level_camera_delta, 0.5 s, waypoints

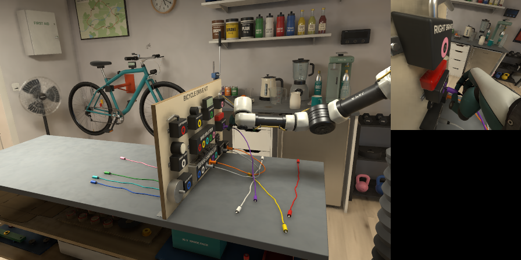R 148 395 1306, -38 86 34, 45 -15 88, 2, tips 19 34 106, 19 56 108, 7 45 63, -10 43 56, -22 41 51. Base. Camera 560, -2 29 96, 100 5 0

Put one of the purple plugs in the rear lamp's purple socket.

R497499502500500500498t501509496i502491495m500500500r501500500l500500500 B500500500
